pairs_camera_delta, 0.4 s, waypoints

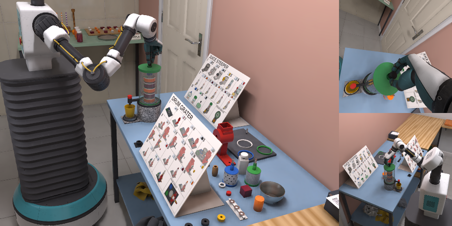R -95 -257 1633, -4 89 45, 24 -43 87, 21, tips 15 29 124, 23 66 125, 6 64 126, -10 40 64, -21 39 58. Base. Camera 822, 4 -89 -45

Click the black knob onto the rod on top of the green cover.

position x=+0 y=-2 z=-1 grip=+8 thumb thumb_x=+0 thumb_y=-5 thumb_z=+0 index index_x=+0 index_y=+5 index_z=+0 middle middle_x=+0 middle_y=+5 middle_z=+0 ring ring_x=+0 ring_y=+0 ring_z=+0 little little_x=+0 little_y=+0 little_z=+0 | base forward=+0 left=+0 turn_left=+0.0
